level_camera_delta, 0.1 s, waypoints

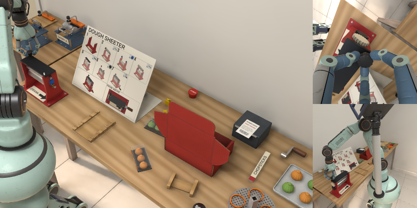R -593 1043 1463, -1 100 -1, 62 1 78, 22, tips 0 -18 146, 18 9 146, -17 9 146. Base. Camera 2076, 0 69 73, 100 0 0

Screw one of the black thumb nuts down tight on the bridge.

R500499502500531500486t500521489i475487484m525486484 B500501500
